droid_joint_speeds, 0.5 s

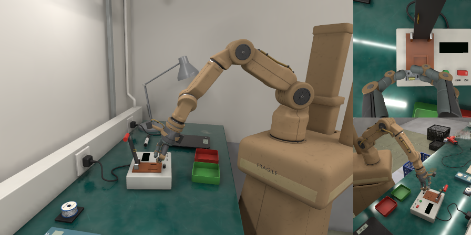R joints 33 50 93 -12 14 93, 425 -243 94, 33 -25 -91, -53 -85 4, 15, tips 0 -18 108, 10 4 109, -10 19 110. Torso joints 437. Camera 779 336 422, -58 -78 -25, -81 59 3

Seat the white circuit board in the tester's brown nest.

[0.04, 0.25, -0.34, -0.21, 0.10, 0.05, 1.00, 0.000, 0.000, 0.000, 0.000, 0.000, 0.000, 0.000, 0.000, 0.000, 0.000]
